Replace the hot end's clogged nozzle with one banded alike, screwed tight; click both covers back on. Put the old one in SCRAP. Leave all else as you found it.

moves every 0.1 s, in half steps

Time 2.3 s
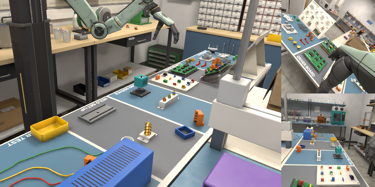C524 R544582639500600500594500466115t519487648i527625649m505626650r484626645e444574637

hold
Rm500498500
Ri497500500m500477498r500488501
Ri495500500m501448482r500451492
Ri493500499m502435455r502430465
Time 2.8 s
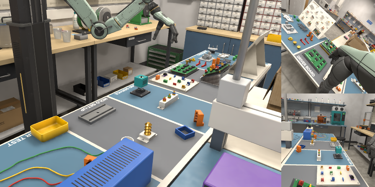C524 R544582639500600500594500466099t519487648i524624649m506587640r483593643e444574637

Rm502452449r503439438
Rm502479463r504471444
Rm501495485
Rm501498492
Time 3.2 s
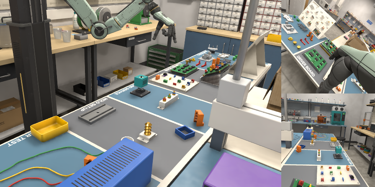C524 R544582639500600500594500466080t520487647i520621650m508553595r487548581e444574637

Ri500501500m500500495
R494502485t500503501i500497500m500500496r500500499
R486506465500502500500t500507501i500494500
R478508438500506500500t500510501i500491500
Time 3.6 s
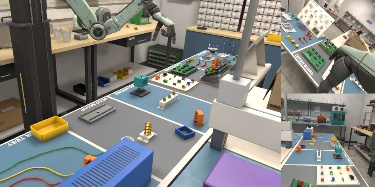C524 R542583634500600500594500465073t520492649i520616650m508552590r487548580e443575635

R470512413500508500500t500511500i500490500
R466514402500508500500t500510500i500490500
R463514401500508500500t500511500i500489500
R463514401500508500500t500511500i500489500
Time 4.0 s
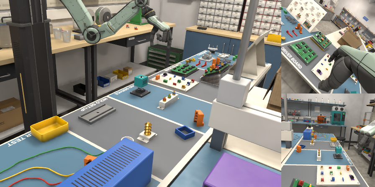C524 R535586613500600500591500459053t520505649i520602650m508552590r487548580e437579627

R463514401500508500500t500511500i500495500
R465514400498508501500t500510500i500495500
R465516400498508501500t500504500i500494500m500500499
R463516401500508500500t501520498i502476497m500500497r500500497
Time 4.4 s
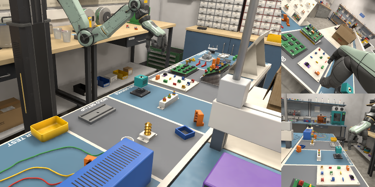C524 R527589590500600500589500454038t520516649i520594650m508552589r487548580e431582619

R463514401500508500500t499500500i500499500m500500499r499500500
R463514401498508501500t500505500i500499500
R463514401498508501500t499493501i498512501m500500502r500500502
R465514400500508500500t500497500i499505500
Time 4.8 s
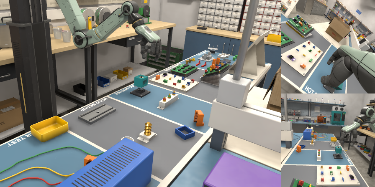C524 R519592568500600500586500449033t519520649i520592650m508552589r486548580e426583611

R465514400500508500500
R464514402498508501500
R466514406498508501500
R474518427498506501500
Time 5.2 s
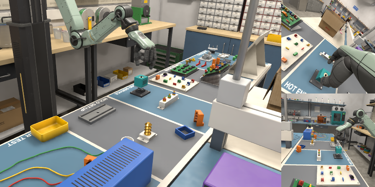C524 R511596547500600501583500444036t519518649i519594650m508552590r487548580e423582603

R484524455498504501500
R492520480
hold
R500502500
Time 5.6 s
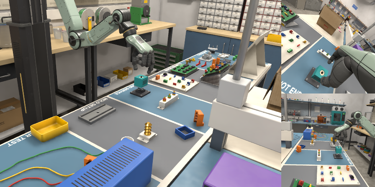C524 R510599543500600500582500443036t519518649i520594650m508552590r487548580e422582602

hold
hold
hold
R498520501
R497538503
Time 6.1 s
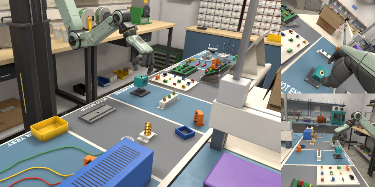C524 R509601543500600500582500443036t519518649i519595650m508552590r487548580e421582602

R497544503
R498540501t500503500i500498500
R498538501t500504500i500497500r500500499
R498532501t501515498i501487498m500500497r500500497
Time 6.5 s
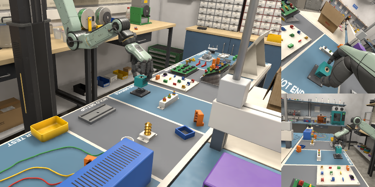C524 R509611543499600500582501443032t519521649i520592650m508552590r487548580e417585605

R500518500t500501500i500498500m500501500r500500499
R500506500m500500501r500500501
Rt500495501m500500502
Rt500500501i500499500
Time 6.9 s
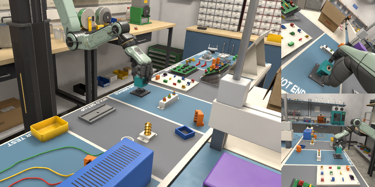C524 R509613543500600500582500443031t519522649i520591650m508552590r487548580e417585605

Rt500505500i500496500
Rt500506500
Rt500506499i500496500
Rt500500499i500496500
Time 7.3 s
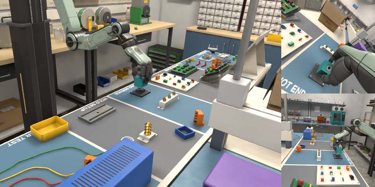C524 R509613543500600500582500443026t520525648i520587650m508552590r487548580e417585605

Rt501517496i502483497m500500498r500500498
Rt503535489i505466489m500499496r500500496
Rt505549481i508454481
Rm500500496r500500496
Rt506549480i509454480m500500496r500500497
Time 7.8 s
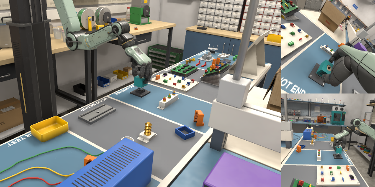C524 R509613543500600500582500443022t520528648i520586650m508552585r487549575e417585605

Rm500500496r500500497
Rm500500496r500500497
hold
R502496499m500500496r500501497
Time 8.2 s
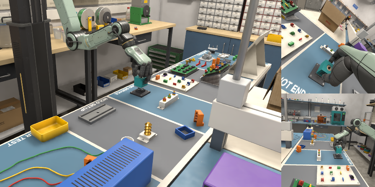C524 R509613543500600500582500443021t520528648i520586650m508552580r487549572e417585605

R502482499
R502466499m500501497r500501497
R500452500
R495454498m500501498r500501498
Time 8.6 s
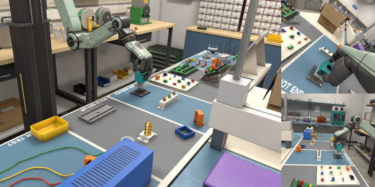C524 R509605543500600500582500443022t520528648i520586650m508553577r487550569e419584604

R487450484
R476452466
R460472442m500501500r500501499
R450502427
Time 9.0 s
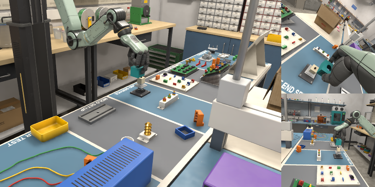C524 R502598534500600500582500443022t520528648i520586650m508554576r487551567e420582599

R456542438
R471572458
R484588481
R496586495
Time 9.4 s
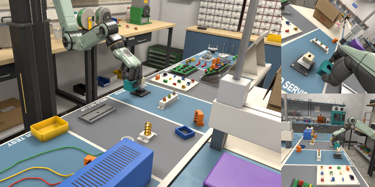C524 R496613525500600500582501443022t520528648i520586650m508554576r487551567e414583598

R501566502
R501544504
R501530502
R501522502
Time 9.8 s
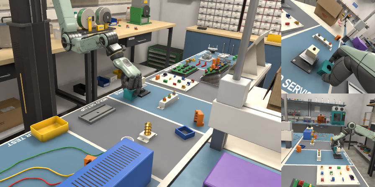C524 R497623526500600500582500443022t520528648i520586650m508554576r487551567e412585600

R501512502
hold
R498500501
Rt505547481
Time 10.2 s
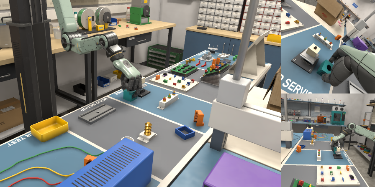C524 R496624526500600500582500443022t520528648i520586650m508554576r487551567e412585600

Rt503537487i506463487
Rt501513497i502487497
Rt501500500i500501500
Rt500499500
Ri500501500
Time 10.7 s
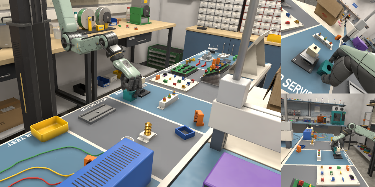C524 R496624526500600500582500443026t520526648i519588650m508554576r487551567e412585601

Rt500500499
Rt500498500i500502500
Rt500493500i500506500m500499504r500499504
Rt500491500i501508500m500500507r500498506
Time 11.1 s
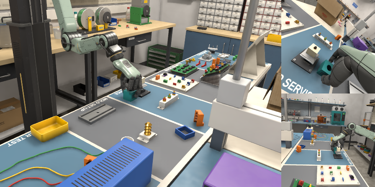C524 R496624526500600500582500443032t520522648i519592650m508553578r487551569e412585601

Rt500495500i500505500m500500507r500499506
R500496500i500501500m500500507r500499507
R500480500i500498500m500499506r500499506
R500458500i500497500m500499505r500499505
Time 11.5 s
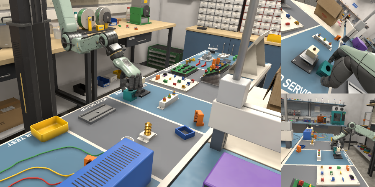C524 R496621526500600500582500443036t520518648i520595650m508553587r487549577e412585600

R503434501i500498500
R505420507t500502500m500500502r500500502
R519426527t500504500i500496500
R534446549i500495500
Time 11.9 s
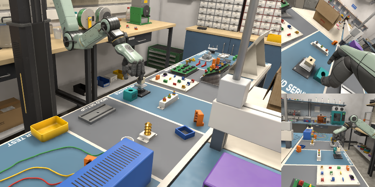C524 R499605530500600500582500443032t520521648i520591650m508552590r487549580e415583598

R546474562t500504500i500495500
R547498565t500503500i500495500
R535520551t500503500i500496500
R521534531t500504500i500495500
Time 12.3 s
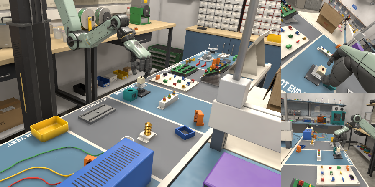C524 R508606542499600499582500443026t520524648i520586650m508552590r487549580e419584603

R510538513i500495500
R504534505t499503500
R501520502t499503500
Rt500503500i500499500
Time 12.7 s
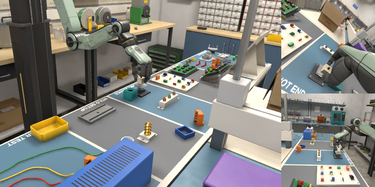C524 R509612543500600500582500443020t519528648i520582650m508552590r487549580e417585605

Rt500503500
Rt501504500i501494499m500500499r500500499
Rt502519495i503479494m500500497r500500497
Rt500501500i500498500m499500500r500499500
R500500500t499496501i499504501m500500501r500500501
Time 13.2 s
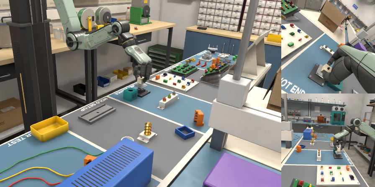C524 R509612543500600500582500443010t520535647i521576649m508552588r487548578e417585605

Rt501513497i502486496m499500500r500500499
Rt503534488i506467487m500500496r500500497
Rt506545479i509456477r500500496
Rm501500496r500500496
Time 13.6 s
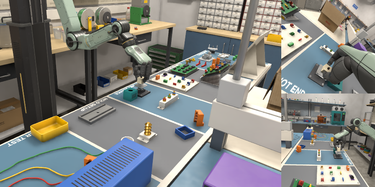C524 R509612543500600500582500443007t520537647i521575649m508553585r487548576e417585605

Rt506544479i509457477m500500496
Rt505543480m500500496r500500497
Rm500500496r500501497
Rm500500496r500501497
